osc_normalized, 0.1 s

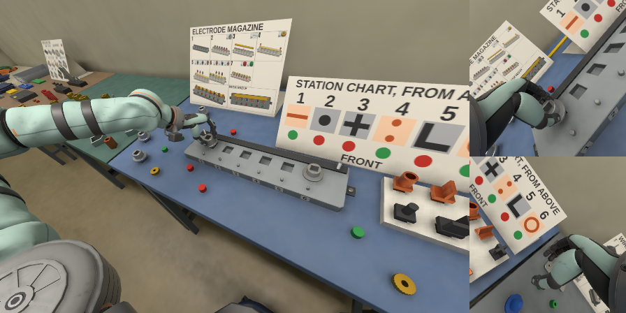R 564 -322 136, 0 0 -100, 98 21 0, 42, tips 13 12 104, 18 66 105, 3 66 106. L 512 354 55, 9 -10 -99, -98 18 -11, 23, tips 12 -23 104, 17 -58 106, 2 -59 105. Base. Head 30 32. Camera 235 44 387, 53 43 -73, 48 -86 -16

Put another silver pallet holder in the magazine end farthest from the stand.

[0.000, 0.000, 0.000, 0.000, 0.000, 0.000, -0.03, 0.000, 0.000, 0.000, 0.000, 0.000, 0.000, 0.000, 0.000, 0.000, 0.008, -0.004, -0.015, 0.040, 0.033, -0.003, 0.79, 0.000, 0.000, 0.000, 0.000, 0.000, 0.000, 0.000, 0.000, 0.000, 0.000, 0.000, 0.000, 0.000, 0.000]
